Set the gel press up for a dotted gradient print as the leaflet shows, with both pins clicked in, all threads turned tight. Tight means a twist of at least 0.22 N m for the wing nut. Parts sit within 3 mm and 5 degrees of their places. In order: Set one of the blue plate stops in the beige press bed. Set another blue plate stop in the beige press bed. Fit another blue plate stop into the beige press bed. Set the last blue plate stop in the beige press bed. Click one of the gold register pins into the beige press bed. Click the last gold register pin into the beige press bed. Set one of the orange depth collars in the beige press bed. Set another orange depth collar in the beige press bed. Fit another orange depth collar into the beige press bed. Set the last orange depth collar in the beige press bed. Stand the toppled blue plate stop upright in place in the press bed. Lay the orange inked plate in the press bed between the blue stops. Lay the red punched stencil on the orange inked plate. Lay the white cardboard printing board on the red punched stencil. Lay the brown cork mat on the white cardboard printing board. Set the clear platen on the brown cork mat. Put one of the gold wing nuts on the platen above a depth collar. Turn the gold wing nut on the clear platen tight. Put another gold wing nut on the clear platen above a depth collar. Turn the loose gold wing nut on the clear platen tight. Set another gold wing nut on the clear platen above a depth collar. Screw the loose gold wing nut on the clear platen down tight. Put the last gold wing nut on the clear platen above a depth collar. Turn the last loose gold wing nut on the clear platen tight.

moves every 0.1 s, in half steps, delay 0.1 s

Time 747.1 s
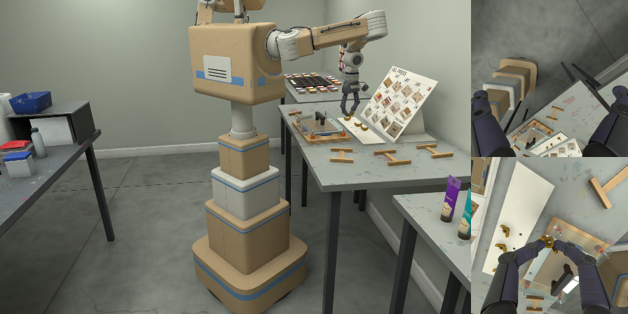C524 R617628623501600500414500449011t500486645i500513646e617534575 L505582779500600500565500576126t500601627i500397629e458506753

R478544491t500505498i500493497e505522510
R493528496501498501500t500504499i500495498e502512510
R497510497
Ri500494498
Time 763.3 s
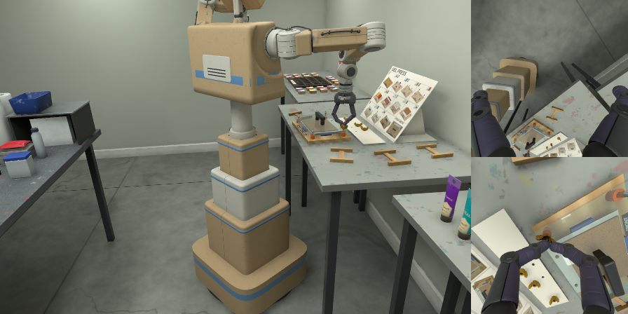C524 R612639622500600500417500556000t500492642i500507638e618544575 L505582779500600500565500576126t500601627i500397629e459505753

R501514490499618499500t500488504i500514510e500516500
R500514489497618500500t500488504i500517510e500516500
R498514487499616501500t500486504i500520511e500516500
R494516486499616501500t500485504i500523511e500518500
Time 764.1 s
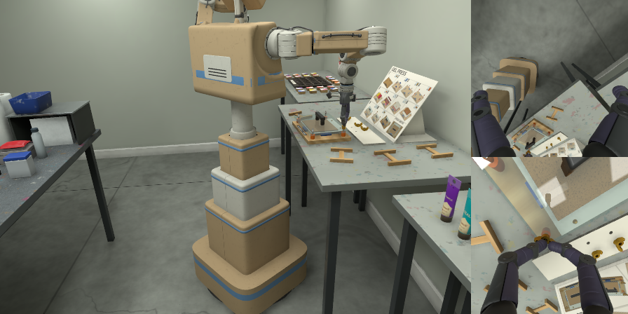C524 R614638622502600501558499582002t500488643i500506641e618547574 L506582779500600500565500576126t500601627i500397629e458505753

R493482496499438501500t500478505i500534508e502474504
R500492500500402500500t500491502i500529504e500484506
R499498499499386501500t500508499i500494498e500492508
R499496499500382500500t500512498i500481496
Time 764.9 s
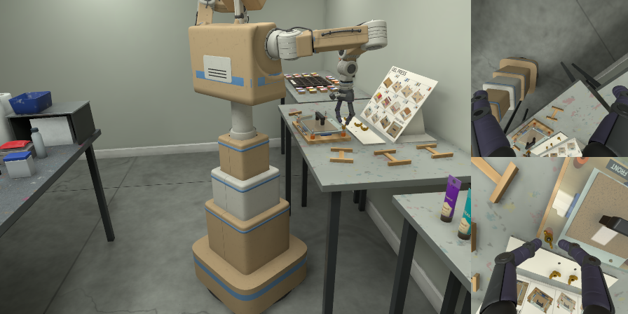C524 R613636621500600500449500586025t500480646i500521648e618541574 L505582779500600500565500576126t500601627i500397629e458506753

R499498499500382500500
R497498497500382500500
R497498497500384500500
R499498499500382500500
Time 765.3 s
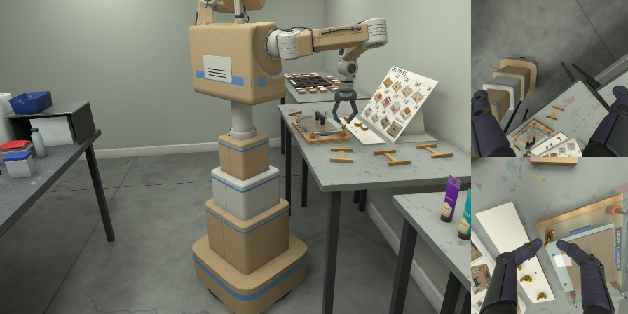C524 R613636621500600500402500520022t500480646i500519647e618540575 L506582779500600500565500576126t500601627i500397629e458505753

R499496499500382500500
R499500499499386499500
R499520499499412499500e502504515
R499536499500448500500e502516518
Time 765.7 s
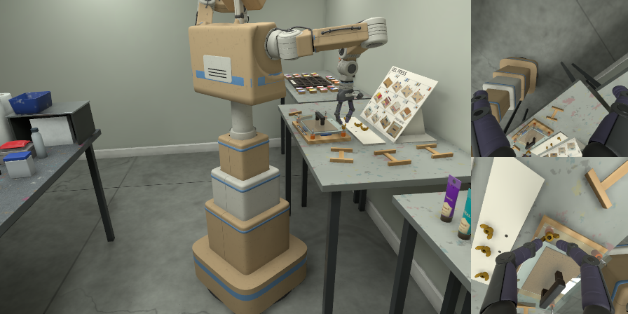C524 R613636621500600500419500442022t500480646i500519647e618539575 L506582779500600500565500576126t500601627i500397629e458505753

R501532499501516499500e503518506
R504530498501576499500e503524503
R503528497503608500500t500501500i500501505e501522499
R503528497503616500500
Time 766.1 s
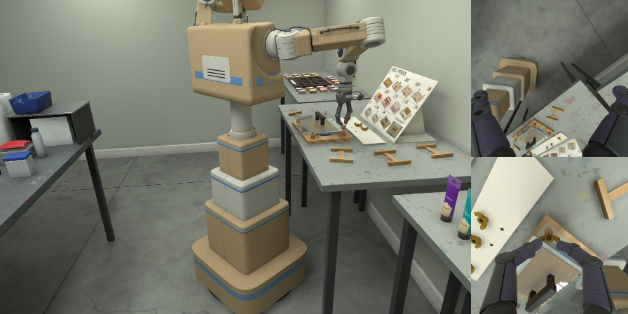C524 R612638621501600499418500442022t500480646i500519643e618540577 L505582779500600500565500576126t500601627i500397629e459506753

R501528496501618499500i500500506
R500528494501618499500
R500528494501618499500i500502507
R501528493500616500500t500502500i500503507
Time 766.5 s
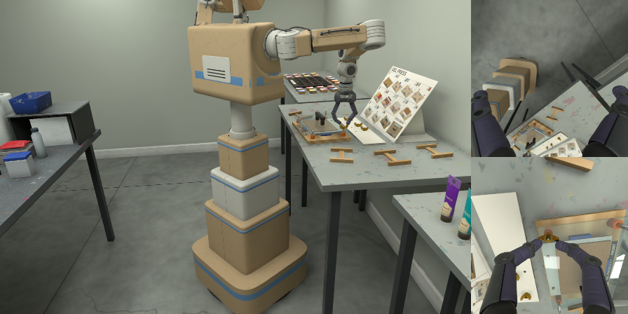C524 R612637622500600500402500520021t500479646i500517643e618542576 L505582779500600500565500576126t500601627i500397629e459506753

R501528493500618500500t500503500i500505508e502522504
R500530492499616499500t500505500i500507508e502512507
R500530489499616499500i500509507e502512507
R498530487499616499500t500507499i500511507e502520507
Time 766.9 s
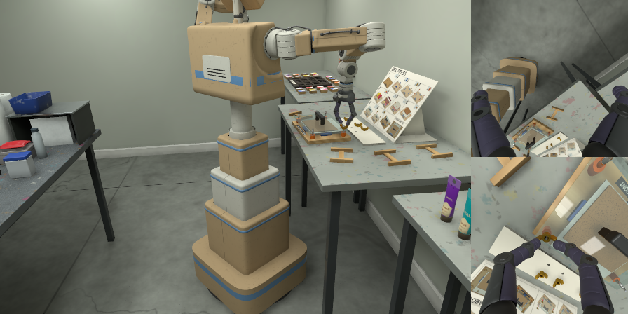C524 R613637623500600501446500584020t500477647i500513645e618543575 L505582779500600500565500576126t500601627i500397629e459505753

R495532487499618501500t500508498i500513507e502524504
R494532489499618501500t500509498i500514507
R490532490499616501500i500515507
R499498499500486500500t500510497i500516507
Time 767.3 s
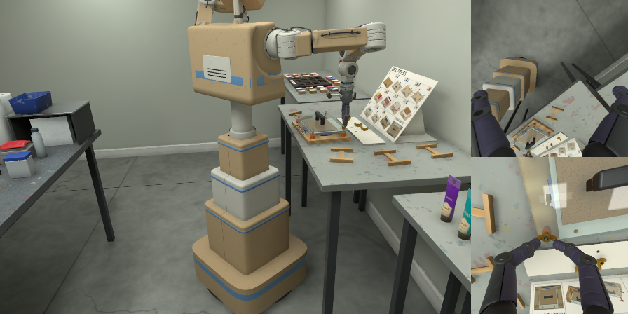C524 R614637622501600501523499597020t500477647i500513645e618544574 L505582779500600500565500576126t500601627i500397629e459506753

Rt500510497i500517507
Ri500509502
Rt500498501i500495497
Rt500495501i500491495
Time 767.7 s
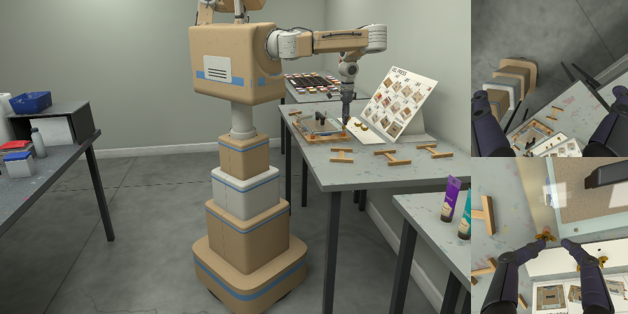C524 R614637622501600501517499599025t500487644i500528652e618545574 L506582779500600500565500576126t500601627i500397629e458506753

Rt500494502i500492496
Rt500496501
R500496497t500496501
R500492497t500496501
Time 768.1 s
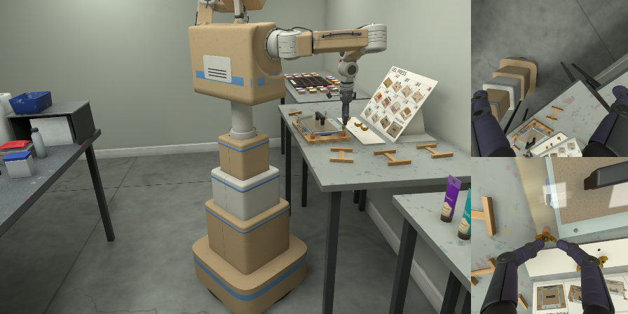C524 R614637622501600501517499598019t500484645i500519647e618545574 L505582779500600500565500576126t500601627i500397629e458506753

R497490494500496500500t500496501
R491492492499484501500e501488501
R488496489499460501500t500501500
R493498493499424501500t500501500
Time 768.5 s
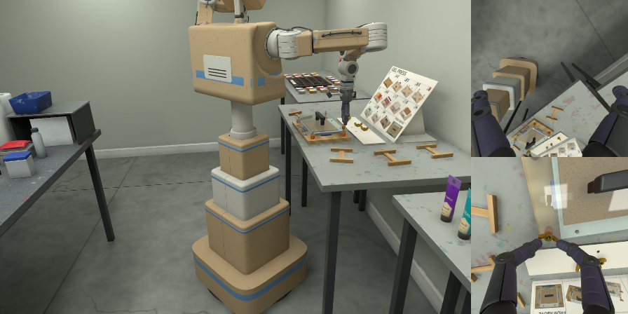C524 R613636621501600500509500600023t500480646i500519647e618543573 L506582779500600500565500576126t500601627i500397629e458505753

R496498496499398501500
R499498499500390500500
R499498499500384500500e502490504
R499498499500384500500
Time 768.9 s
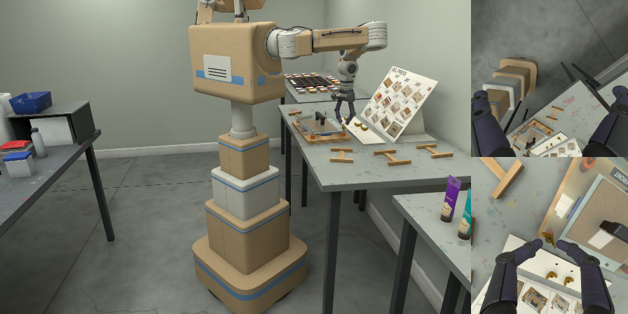C524 R613636621500600500443500582022t500481646i500519647e618542573 L506582779500600500565500576126t500601627i500397629e458505753

R499496499500382500500
R499498499500384500500
R499498499500386500500e502490504
R499498499501384499500
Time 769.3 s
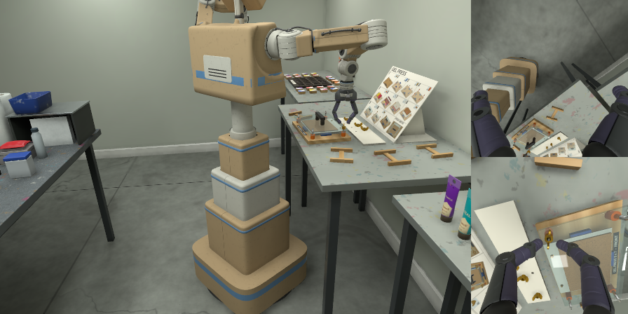C524 R613636621500600500401500514022t500481646i500519647e618541574 L505582779500600500565500576126t500601627i500397629e458505753

R499498499501386499500
R499498499500386500500
R499498499500384500500e500486508
R499498499500384500500
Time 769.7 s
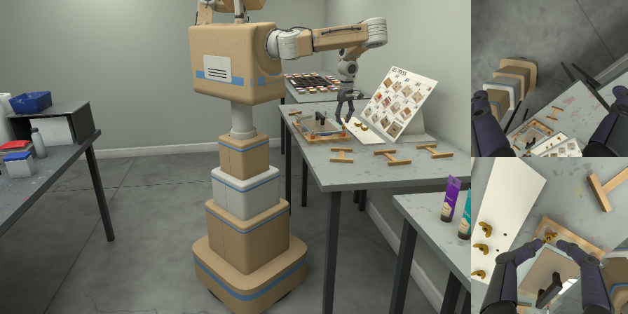C524 R613636621500600500422500437022t500481646i500519647e618540574 L506582779500600500565500576126t500601627i500397629e458506753

R499498499500386500500
R499496499501384499500
R499498499501386499500e501506496
R500498497500386500500
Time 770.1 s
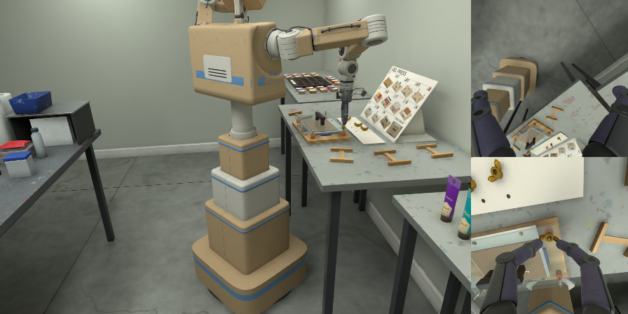C524 R613636621500600500492500400022t500481646i500519647e618537575 L506582779500600500565500576126t500601627i500397629e458505753

R500498497500400500500
R499498499500444500500
hold
hold
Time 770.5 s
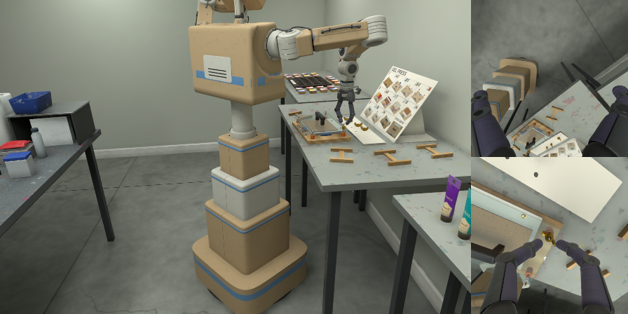C524 R613636621500600500546500411022t500481646i500519647e618538575 L506582779500600500565500576126t500601627i500397629e458506753

hold
R499518499500484500500
R497536497500478500500
R497532497500520500500
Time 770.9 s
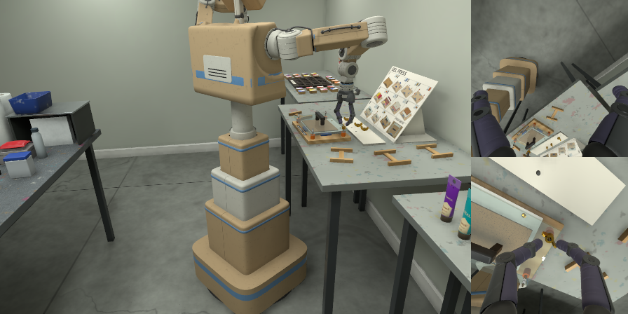C524 R613638621500600500552500415022t500481646i500519647e618539575 L505582779500600500565500576126t500601627i500397629e458505753

R499512499501574499500
R499500499501604499500
R497496497500610500500e500506500 Le507502501
R497496497500610500500
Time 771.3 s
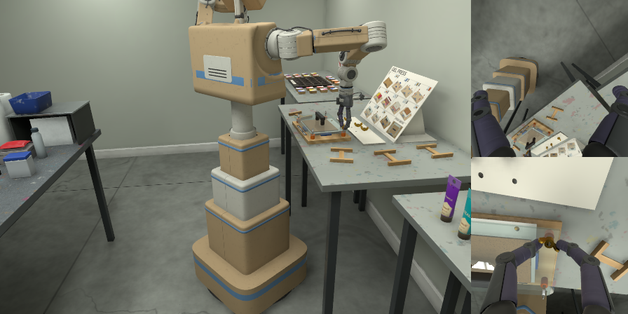C524 R613642621500600500504500400022t500481646i500519647e618543575 L506582779500600500565500576126t500601627i500397629e458505753

R497498500500612500500
R499498499500610500500
R499498499500610500500e501506501
R499498499500612500500
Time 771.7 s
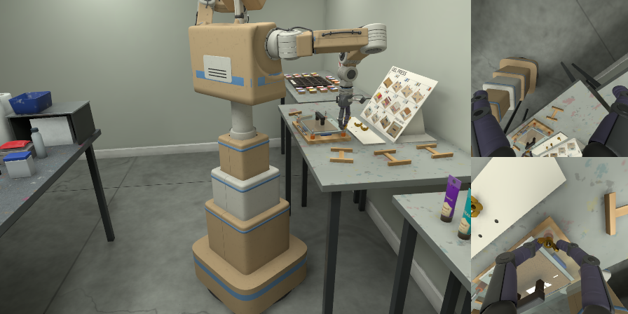C524 R613641621500600500432500427022t500480646i500519647e618545575 L505582779500600500565500576126t500601627i500397629e458506753

R499498499500612500500t500501499
R498498496500612500500
R498496496500612500500t500502499e501504501
R497496497500612500500
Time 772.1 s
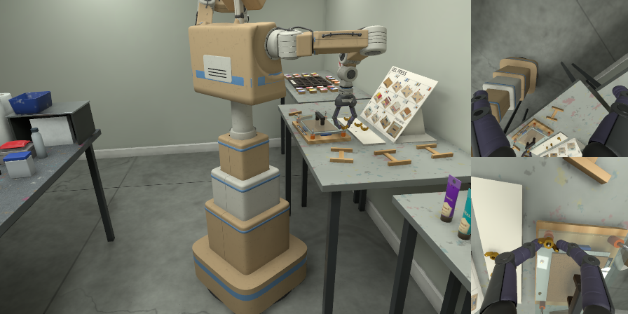C524 R613641621500600500400500497022t500480646i500519647e618546574 L505582779500600500565500576126t500601627i500397629e458506753

R497496497500610500500
R497498497500612500500
R497498497500614500500
R499498499500610500500e500506503
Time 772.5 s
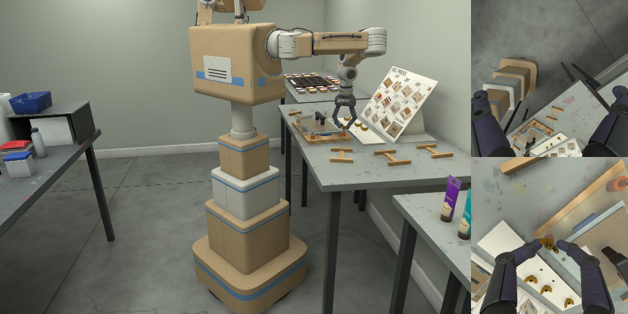C524 R613641621500600500427500569022t500481646i500519647e618548573 L506582779500600500565500576126t500601627i500397629e458506753

R499494499500602500500t500501500
R499476499500552500500e500484500
R499460499500494500500e501464501
R497466500500436500500e502466504
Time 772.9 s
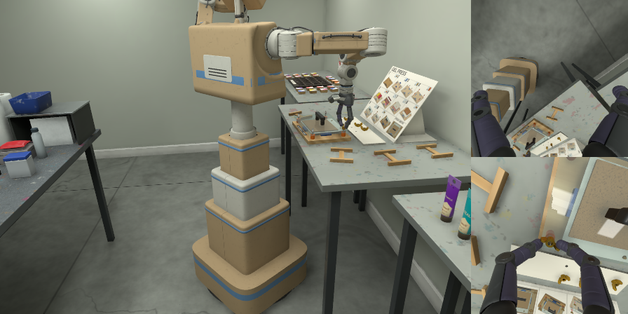C524 R613639620500600500471500596021t500481646i500519647e618547573 L506582779500600500565500576126t500601627i500397629e458505753

R497486500500404500500e502482504
R499496499500386500500t500499500e500492506
R500498497500384500500
R499498499500384500500
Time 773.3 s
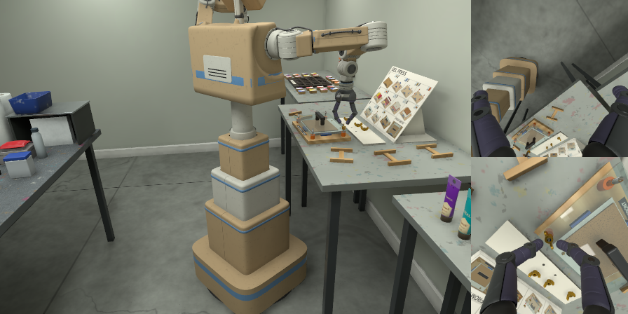C524 R612636620500600500418500557021t500481646i500519647e618543573 L505582779500600500565500576126t500601627i500397629e458506753

R499498499500386500500e500490508
R499498499500386500500
R499496499500382500500
R499496499500384500500
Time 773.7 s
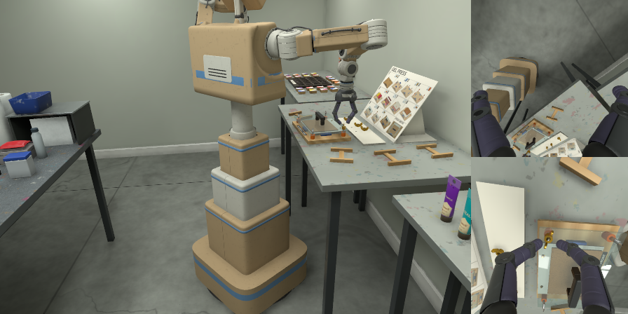C524 R612636621500600500402500480022t500481646i500519647e618541574 L505582779500600500565500576126t500601627i500397629e458506753

R499498499500384500500
R499498499500382500500
R499498499501382499500
R499498499501384499500
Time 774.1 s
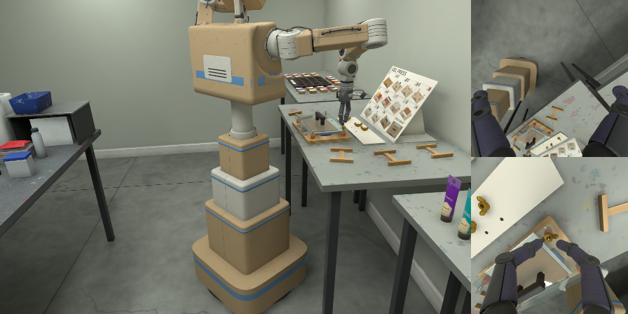C524 R613636621500600500449500414022t500481646i500519647e618540574 L506582779500600500565500576126t500601627i500397629e458506753

R499498499500386500500
R499496499500386500500e500488506
R499500499500390500500
R499520499500414500500
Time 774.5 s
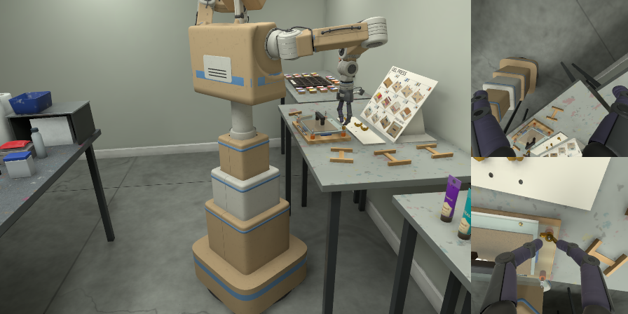C524 R613636621500600500527500404022t500481646i500519647e618539575 L506582779500600500565500576126t500601627i500397629e458506753

R499536499500450500500
R497530497500514500500
R500510497501574499500
R499498499501606499500
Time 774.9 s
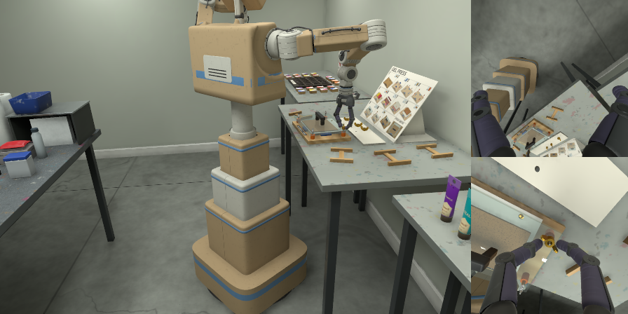C524 R613642621500600500543500410022t500481646i500519647e618542576 L506582779500600500565500576126t500601627i500397629e458506753

R497498497500612500500e501504499
R497498497500610500500
R499498499500610500500
R499498499500610500500
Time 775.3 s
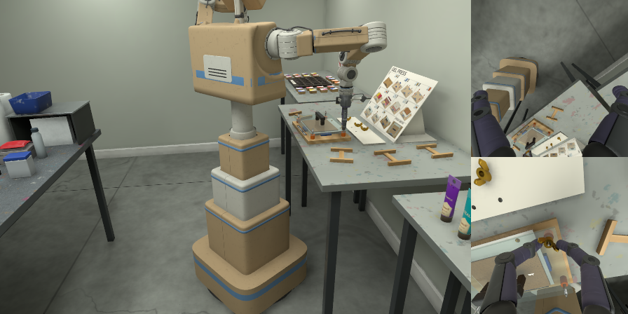C524 R613642621500600500467500406022t500480646i500519647e618543575 L506582779500600500565500576126t500601627i500397629e458506753

R499496499500614500500t500501500
R499498499500612500500e501506501
R499498499500614500500
R499498499500612500500e500502500
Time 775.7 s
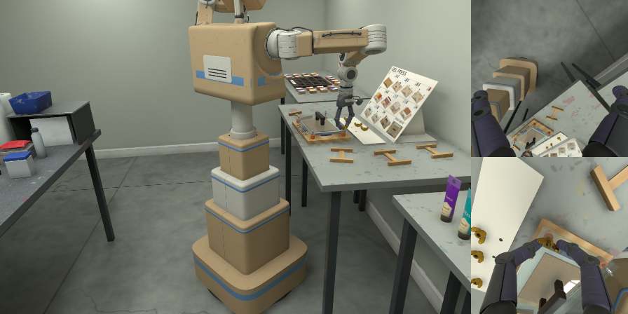C524 R613642621500600500409500458022t500480646i500519647e618545574 L505582779500600500565500576126t500601627i500397629e458506753

R498498496500610500500
R498498496500610500500t500502500e502498504
R497498497500612500500
R497496497500612500500
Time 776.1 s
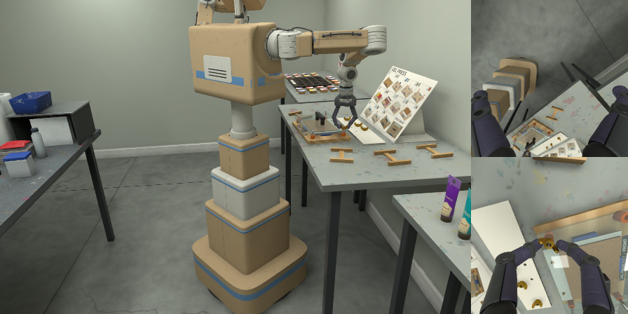C524 R613642621500600500406500534021t500481646i500519647e618546574 L506582779500600500565500576126t500601627i500397629e458506753

R497498497500614500500
R497498497500612500500
R497494497500604500500
R499476499500552500500e500488500
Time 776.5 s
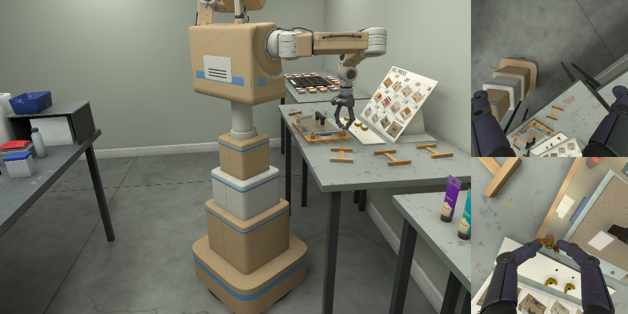C524 R613642621500600500458500591021t500481646i500519647e618548574 L506582779500600500565500576126t500601627i500397629e458506753

R497460500500492500500e499476499
R497466500500436500500e501478501
R499486499500404500500t500499500e501490501
R500494500500390500500e502492504
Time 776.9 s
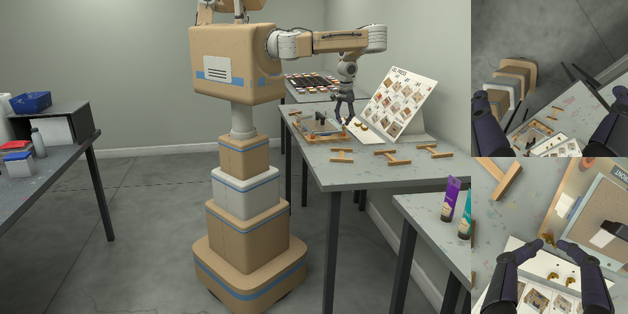C524 R612636620500600500446500584021t500482646i500519647e618545573 L505582779500600500565500576126t500601627i500397629e458506753

R499498499500386500500
R499498499500386500500
R499498499500386500500e500490508
R499498499500384500500
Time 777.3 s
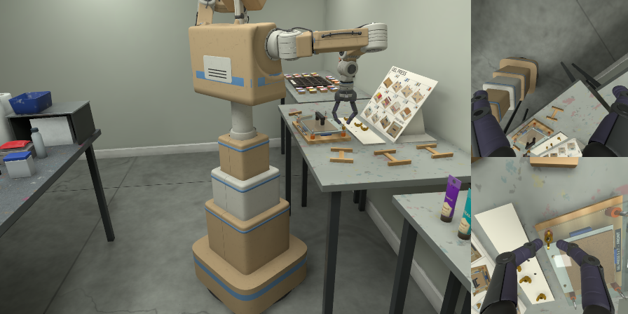C524 R612636621500600500402500519022t500481646i500519647e618544573 L506582779500600500565500576126t500601627i500397629e458506753

R499498499500386500500
R499498499500386500500
R499496499501384499500e499492507
R499496499501384499500
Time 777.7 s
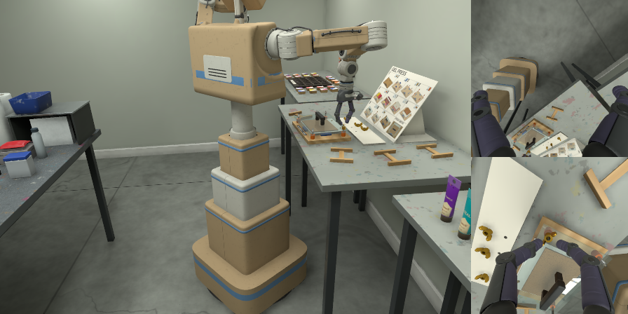C524 R612636621500600500418500442022t500481646i500519647e618542574 L506582779500600500565500576126t500601627i500397629e458506753

R499498499500386500500
R500498497500386500500
R499498499500386500500
R499498499500384500500
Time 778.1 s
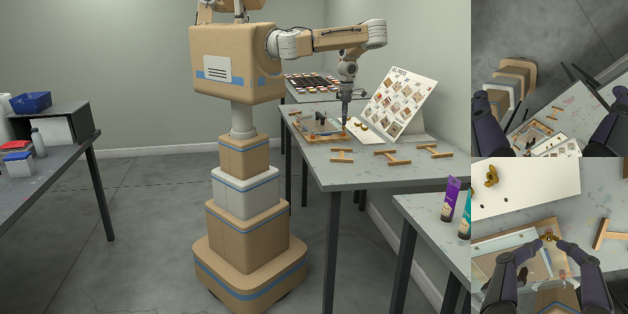C524 R613636621500600500486500401022t500481646i500519647e618541574 L506582779500600500565500576126t500601627i500397629e458506753

R499498499500394500500
R499498499500430500500
hold
hold
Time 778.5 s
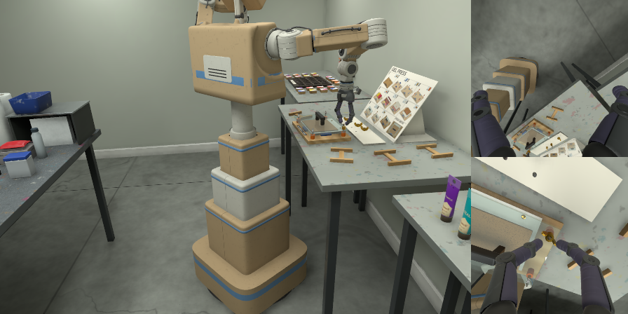C524 R613636621500600500545500411022t500481646i500519647e618540574 L506582779500600500565500576126t500601627i500397629e458506753

hold
R497518497500484500500
R497536497500478500500
R498532496500520500500
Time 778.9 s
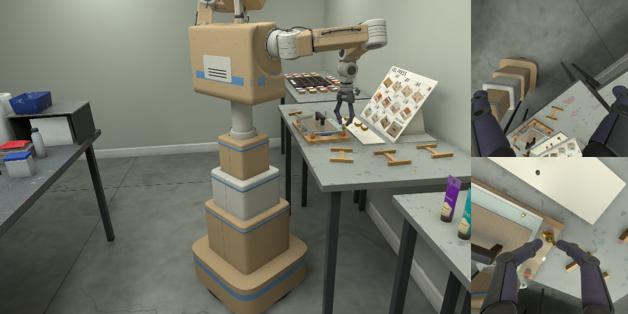C524 R612639621500600500551500414022t500481646i500519647e618541575 L505582779500600500565500576126t500601627i500397629e458506753

R500510497501578499500e500508500
R499498499501610499500
R497496500500618500500
R497498497500616500500
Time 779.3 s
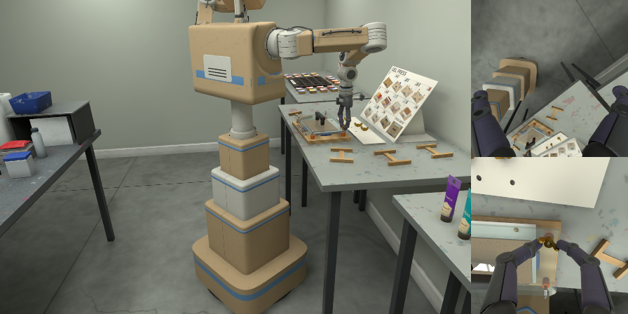C524 R613642621500600500499500400022t500481646i500519647e618544575 L506582779500600500565500576126t500601627i500397629e458505753

R497498497500616500500
R497498497500620500500e501504501
R499498499500618500500
R499498499500618500500t500501499
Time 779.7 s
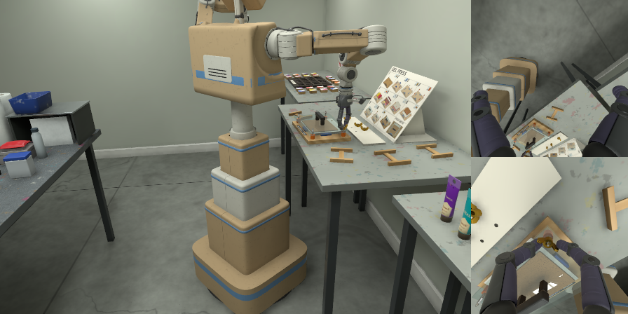C524 R612642621500600500426500433023t500480646i500519647e618546574 L505582779500600500565500576126t500601627i500397629e458506753

R500496497500618500500
R500498497500618500500t500502499i500499499
R498498496500618500500i500499500
R497498497500620500500e500506503
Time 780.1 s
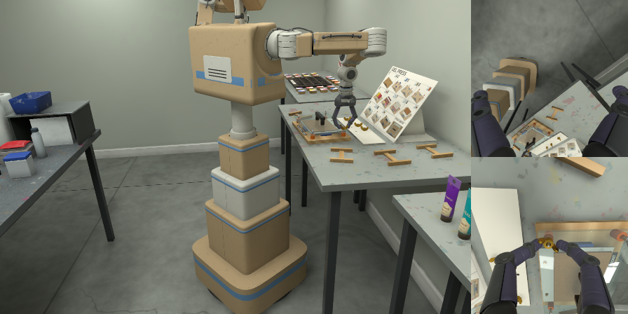C524 R613642621500600500400500509022t500480646i500518646e618548573 L506582779500600500565500576126t500601627i500397629e458506753

R497498497500618500500
R499498499500616500500
R497498497500618500500
R497496497500618500500e500504500
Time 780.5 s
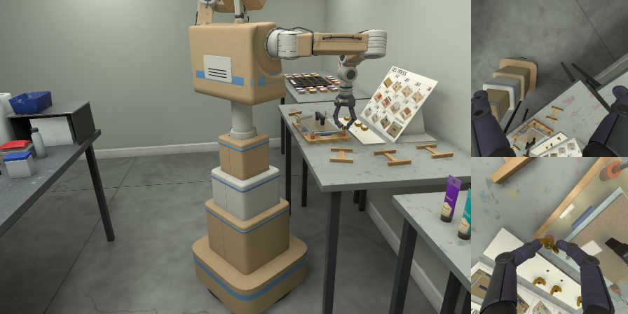C524 R613642621500600500440500580021t500481646i500518647e618549573 L506582779500600500565500576126t500601627i500397629e458506753

R497494497500608500500t500501500
R499476499500554500500e502478504
R497460500500494500500e503454506
R499466501500438500500e502454510
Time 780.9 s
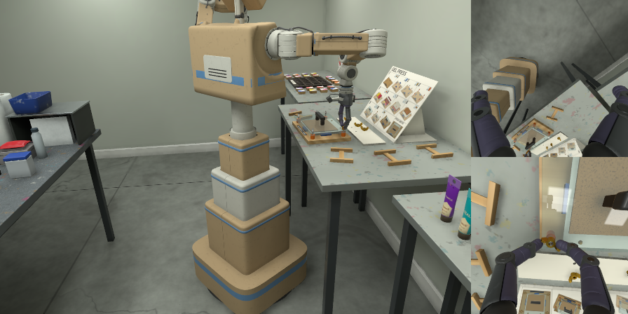C524 R613639620500600500491500600021t500481646i500518647e618549573 L506582779500600500565500576126t500601627i500397629e458506753

R499484499500406500500e499476510
R499496499500392500500t500499500e502486504
R499498499500392500500
R499498499500390500500
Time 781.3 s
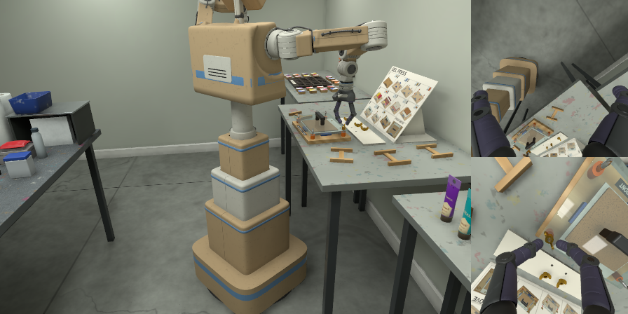C524 R612636620500600500432500574020t500481646i500518647e618542573 L506582779500600500565500576126t500601627i500397629e458506753

R499498499500392500500
R500498497500388500500
R499498499500390500500
R499498499500390500500
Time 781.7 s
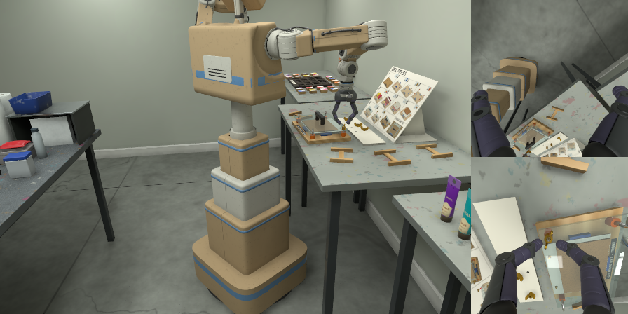C524 R612636621500600500400500505021t500481646i500518647e618541574 L505582779500600500565500576126t500601627i500397629e458506753

R499498499500392500500
R499496499501390499500
R499496499501390499500e500490503
R499498499500390500500
